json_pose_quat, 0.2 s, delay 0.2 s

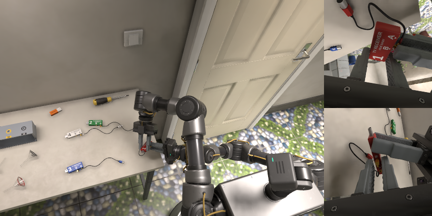R 442 301 65, 60 71 -38, 45 9 89, 14. L 444 343 70, -71 22 -67, -59 -72 38, 29. Camera -24 539 1192, 49 -26 -83, -31 -95 11
{"right": {"position": [0.442, 0.301, 0.065], "rotation": [0.114, 0.393, 0.731, 0.546], "gripper": 0.014}, "left": {"position": [0.444, 0.343, 0.070], "rotation": [0.048, 0.835, -0.373, -0.401], "gripper": 0.029}}

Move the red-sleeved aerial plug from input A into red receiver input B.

{"right": {"position": [0.439, 0.298, 0.068], "rotation": [0.106, 0.404, 0.724, 0.548]}, "left": {"position": [0.445, 0.343, 0.071], "gripper": 0.000}}
